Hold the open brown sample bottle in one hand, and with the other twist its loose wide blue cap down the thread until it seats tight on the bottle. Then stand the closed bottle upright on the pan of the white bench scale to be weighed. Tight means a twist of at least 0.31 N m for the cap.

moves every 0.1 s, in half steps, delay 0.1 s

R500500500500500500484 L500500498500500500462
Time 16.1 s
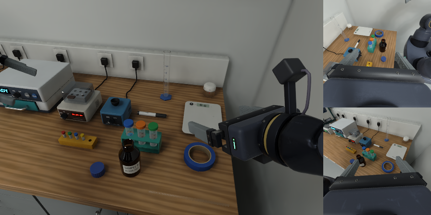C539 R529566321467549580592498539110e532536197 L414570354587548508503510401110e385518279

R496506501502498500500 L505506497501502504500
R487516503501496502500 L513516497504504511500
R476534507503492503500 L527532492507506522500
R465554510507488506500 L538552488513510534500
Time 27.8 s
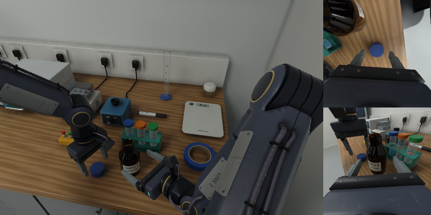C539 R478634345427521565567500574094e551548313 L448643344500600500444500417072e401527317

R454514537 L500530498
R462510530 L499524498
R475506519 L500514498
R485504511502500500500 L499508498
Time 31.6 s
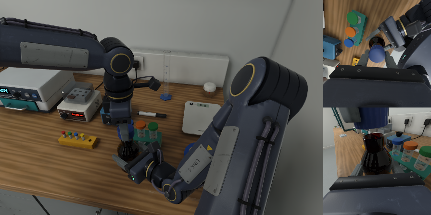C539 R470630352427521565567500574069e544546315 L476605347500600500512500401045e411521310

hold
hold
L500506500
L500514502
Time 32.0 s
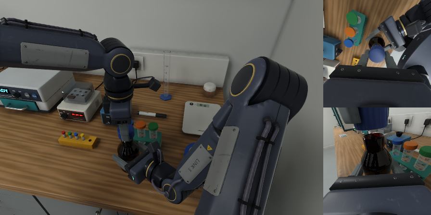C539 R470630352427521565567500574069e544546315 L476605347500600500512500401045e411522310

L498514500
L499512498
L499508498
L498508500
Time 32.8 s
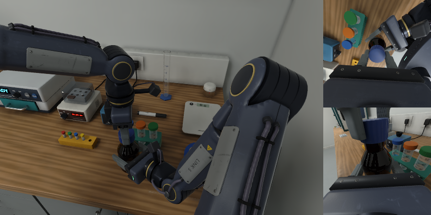C539 R470630352427521565567500574069e544546315 L476609347500600500512500401045e412522311

hold
hold
L499506498
L499514498
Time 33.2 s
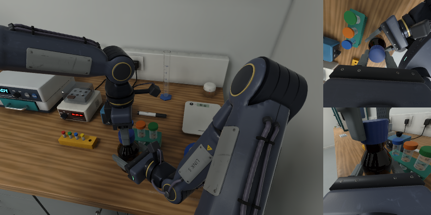C539 R470630352427521565567500574069e544546315 L476609347500600500512500401045e412522311

L499516498
L500512498500508500500
L500506498500546500500
L499502498500588500500e487514522
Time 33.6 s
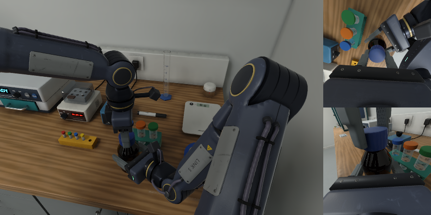C539 R471630352427521566567500574069e544546315 L476612347500600500499500400045e412523313

R499496498 L499502498500610500500
L499502498500614500500
L499502498500614500500
L499502498500616500500e483520527
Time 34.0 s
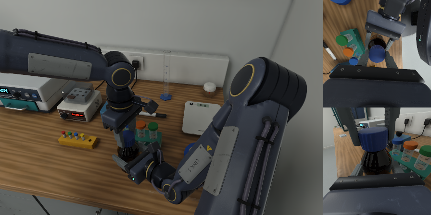C539 R470630352427521566567500574069e544546315 L476612347500600500434500425045e409526317

L499502498500614500500
L499502498500616500500
L499502498500614500500
L499502498500614500500e485524529
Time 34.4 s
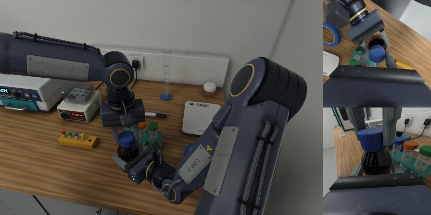C539 R470630352427521566567500574069e544546315 L476612347500600500400500497045e406529321

L499502498500616500500
L498502500500616500500
L499502498500614500500e487528530
L499502498502616500500
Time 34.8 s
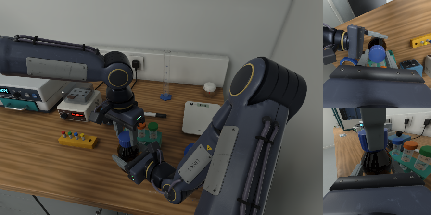C539 R470630352427521566567500574069e544546315 L476613347500600500431501573045e402535327

L499502498502614500500
L498502500500614500500e489534530
L498502500500616500500
L498502500500614500500
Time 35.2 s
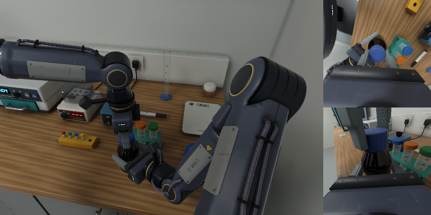C539 R470630352427521566567500574069e544546315 L476613347500600499508501600045e400541333

L499502498502612500500e493538529
L499502498502614500500
L498502500500614500500
L498502500500616500500e496540526
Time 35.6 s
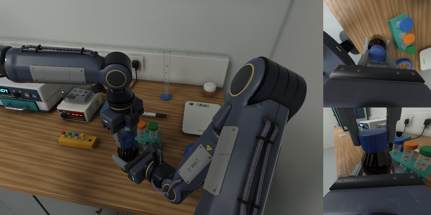C539 R470630352427521566567500574069e544546315 L476613347500600500578500563045e398548338

L500502500500616500500
L500502500500614500500e498542526
L499502498500614500500
L499502498500612498500
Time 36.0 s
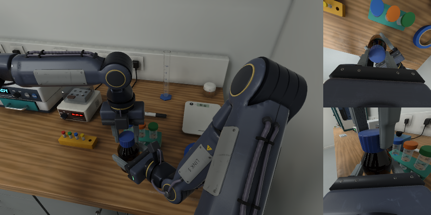C539 R470630352427521565567501574069e544546315 L476613347500600499599500483045e398556343

L499502498500614498500e501540521
L500502498500614500500
L500502500500614500500e506542520
L500502500500608500500
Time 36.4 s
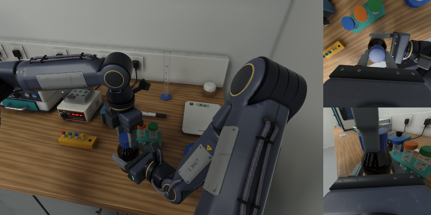C539 R471630352427521566567500574069e544546315 L476613347500600500555500416045e399563347

L499502498500568500500
hold
L499502498500506500500
hold
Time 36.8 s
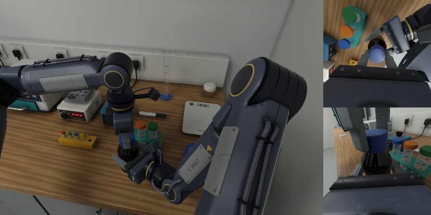C539 R470630352427521565567500574069e544546315 L476613347500600500517500401045e399565348

hold
L500500498500500500515
hold
hold
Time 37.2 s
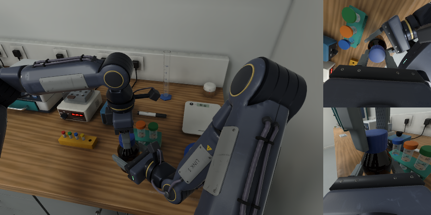C539 R470630352427521565567500574069e544546315 L476613347500600500517500401052e399566348

hold
L499500498500492500500
L499500498500454500500e499494498
L500498498500414500500
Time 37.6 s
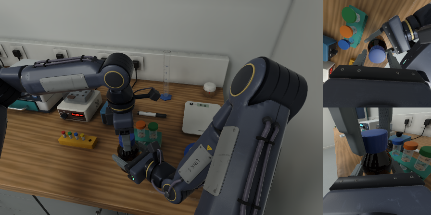C539 R470630352427521565567500574069e544546315 L476614347500600500523500403060e398565348

L500498498500392500500
L498498500502386500500e498466483
L499498498502388500500
L500498498500386500500
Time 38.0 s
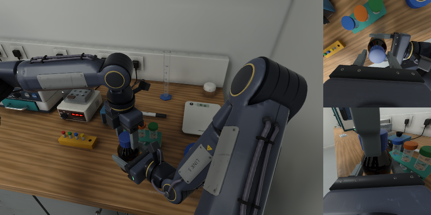C539 R470630352427521565567500574069e544546315 L476614347500600500585500447060e398558344

L500498498500386500500e500466482
L499498498500394500500
L499498498500436500500
L499498498500476500500
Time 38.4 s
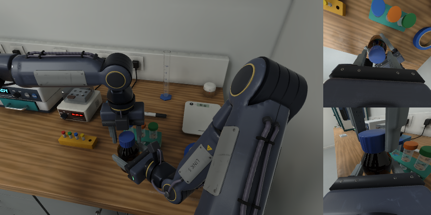C539 R470630352427521565567500574069e544546315 L476614347500600500598500521060e398551340

hold
hold
L500500498500500500460
L500498498500500500460
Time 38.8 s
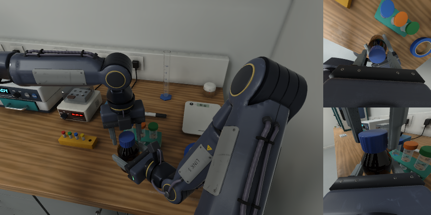C539 R470630352427521565567500574069e544546315 L476614347500600499597500526060e398551340

L500498498500500500460
L499498498500500500460
L499500498500500498490
L499500498500500498490
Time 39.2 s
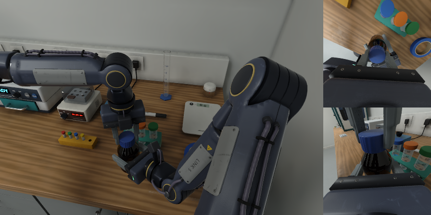C539 R470630352427521565567500574069e544546315 L476614347500600499597500526045e398551340

L500498498502508500490
L500498498502542500500e501518513
L500500498500578500500
L498500500500596500500
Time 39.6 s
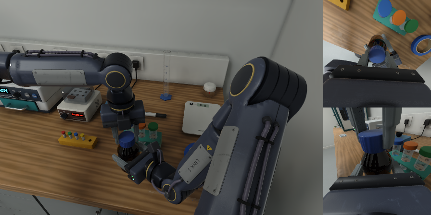C539 R471630352427521566567500574069e544546315 L476614347500600500600500497045e398554342

L499500498500598500500e500534518
L499500498500600500500
L500500498500598500500
L500498498500584500500e501530515
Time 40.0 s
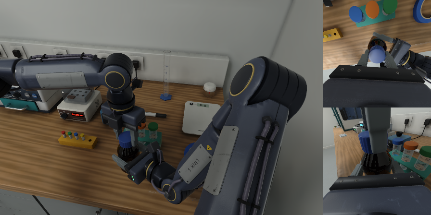C539 R470630352428521566567500574069e544546315 L476614347500600500573500432045e398560345

L499498498500562500500
L499500498500538500500
hold
L499498498500506500500
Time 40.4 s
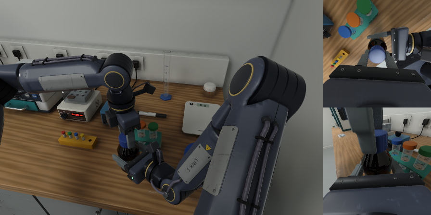C539 R471630352429521567568500573069e544546315 L476614347500600500552500414045e398563347

L499498498
L499498498500504500527
hold
hold
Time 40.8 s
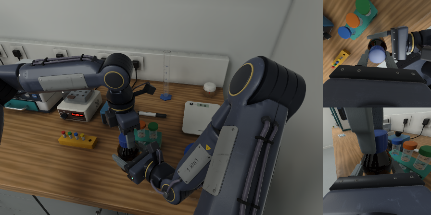C539 R471630352429521567568500573069e544546315 L476614347500600500551500414045e398563347

hold
hold
hold
L500496498
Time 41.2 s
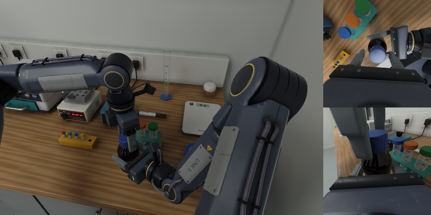C539 R470630352427521565567500574069e544546315 L476614347500600500550500413072e398563347

L500478498
R503498497 L499454498
R515496495500502500500 L497428497502498499500
R534492496500506500500 L490418498505496497500e494466482
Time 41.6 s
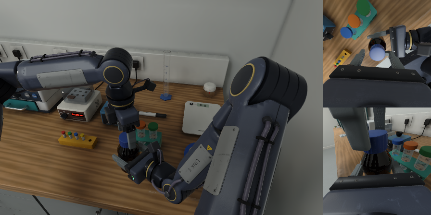C539 R472630352428521566567500574069e545546314 L476605347501600500550500414072e398559345

R561488494500512500500 L474430496510492494500e469470476
R586484492500516500500 L456452496517486490500e440472465
R599482490500518500500 L446466495522482487500e424474455
R605480492500518500500 L441468496524480485500e418478448
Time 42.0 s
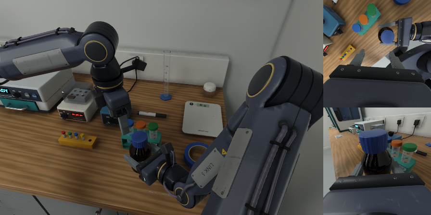C539 R486627350434521572574500568069e553541304 L469594347506599510557505418072e387552337

R600482503500518500500 L441470496524480485500e421482444
R594482520502520500500 L441470496524480485500e422486440
R579486549502520500500 L441470498524480485500e425494441
R569488574500520498500 L443470499524480485500e431502443
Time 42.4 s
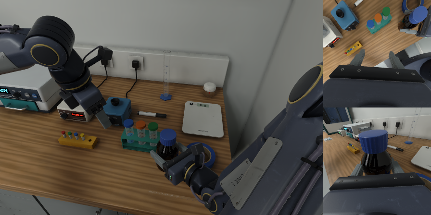C539 R507624353444521580582500557069e558537294 L457588346515595529569511429072e370549325

R561490588500520498500 L451474497520482486500
R559492592500522500500 L464482496514488491500
R559494592500522500500 L482490498507494496500
R560492594500520500500 L494496499
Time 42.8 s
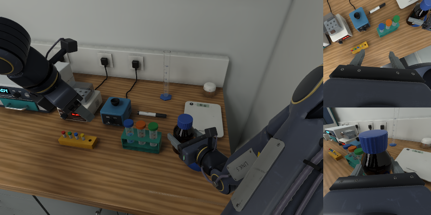C539 R520623372457521588590500544069e557537296 L448583346519588543578513438072e361551317

R560492594500520500500
R560492594500520500500
R558492594500520500500
R557494591500520500500
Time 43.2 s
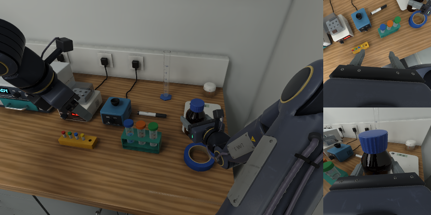C539 R533622392470521593595500531069e557541301 L448583346519588543578513439072e361551317

R554498587500520500500
R547504579502518500500
R537520560502512500500
R527536543500508500500
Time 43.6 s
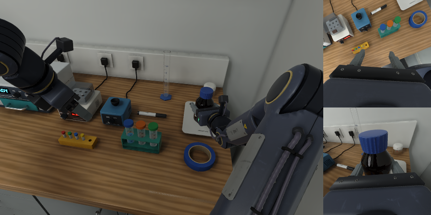C539 R544623410482520596598500518069e556548309 L448583346519588543578513439072e361551317

R515538522
R506532510
R500520502
R498510500
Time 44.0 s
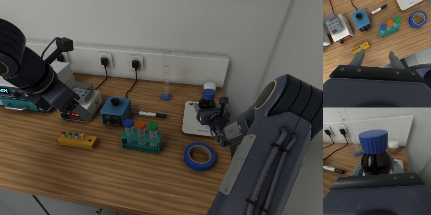C539 R547631415484521596599500516069e557554313 L448583346519588543578513439072e361551317

hold
hold
hold
R499502498500500500531
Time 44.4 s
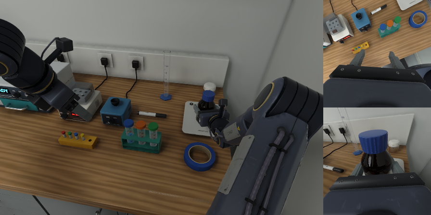C539 R547631415484521597599500516069e557554314 L448583346519588543578513439072e361551317

hold
hold
hold
hold
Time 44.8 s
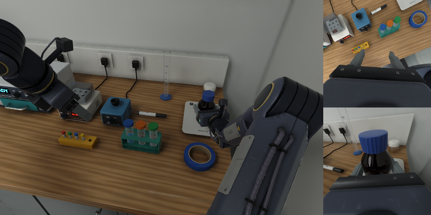C539 R547632415484521596599500516081e557555314 L448583346519588543578513439072e361551317

R500498498
hold
hold
R502494490
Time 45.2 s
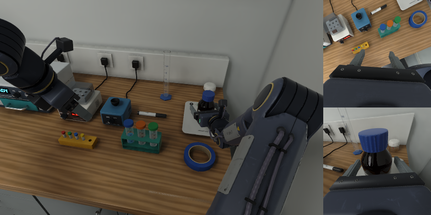C539 R547632415484521597599500516100e557555314 L448583346519588543578513439072e361551317

R503490478
R506482456
R510472432498500500500
R514462421490500498500
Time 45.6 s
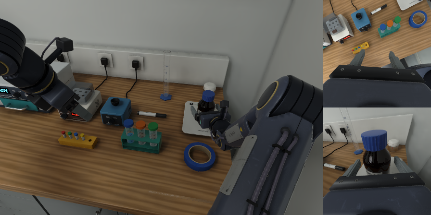C539 R548629408484521597599500516100e558549308 L448583346519588543578513439072e361551317

R512452423482500496500
R510444430476498496500
R506442438470498495500
R508448450470500495500
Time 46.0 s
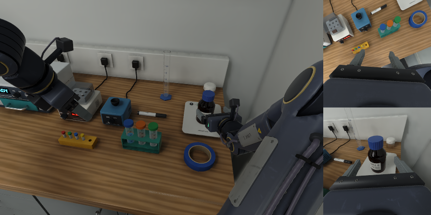C539 R551619393485534593599500516100e556533291 L448583346519588543578513439072e361551317

R504462464478500497500
R505478479488500497500
hold
R499498498498500500500
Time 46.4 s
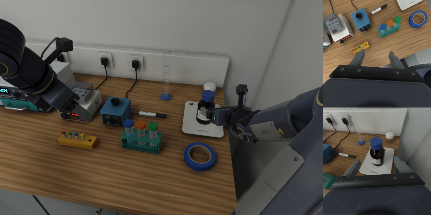C539 R552613386486547587599500516100e554528282 L448583346519588543578513439072e361551317

hold
hold
R500498498
hold
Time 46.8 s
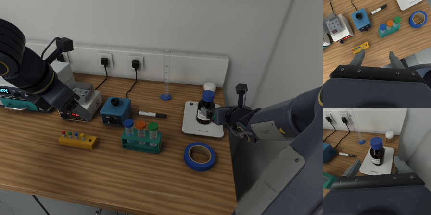C539 R552613386486547587599500516100e554528282 L448583346519588543578513439072e361551317

hold
hold
hold
hold
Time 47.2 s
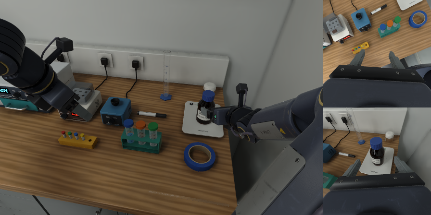C539 R552613386486547587599500516100e554528282 L448583346519588543578513439072e361551317

hold
hold
hold
hold
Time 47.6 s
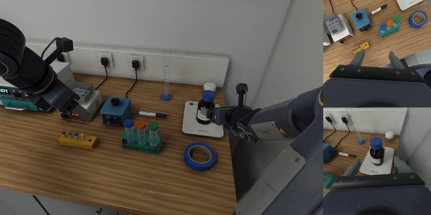C539 R552613386486547587599500516100e554528282 L448583346519588543578513439072e361551317

done
